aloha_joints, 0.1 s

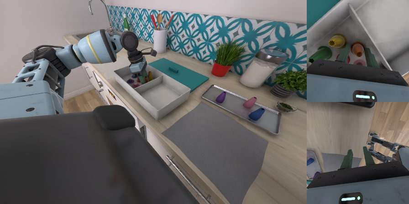R joints 156 52 -92 124 -58 99 -37, 371 -212 1058, 0 -1 -100, -93 -37 0, 32. L joints 106 85 -66 108 100 -84 -27, 460 444 924, 18 -23 -96, -77 -64 1, 46. Torso joints 347. Base. Head 49 46. Camera 187 61 1249, 45 53 -72, 76 -65 0
[1.852, 1.487, -1.156, 1.888, 1.737, -1.461, -0.469, 0.42, 2.715, 0.900, -1.611, 2.167, -1.020, 1.720, -0.653, 0.29, 0.347, 0.000, 0.000, 0.000, 0.862, 0.798]

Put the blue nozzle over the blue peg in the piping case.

[1.887, 1.473, -1.115, 1.874, 1.756, -1.533, -0.456, 0.42, 2.715, 0.900, -1.611, 2.167, -1.020, 1.720, -0.653, 0.29, 0.347, 0.000, 0.000, 0.000, 0.862, 0.798]
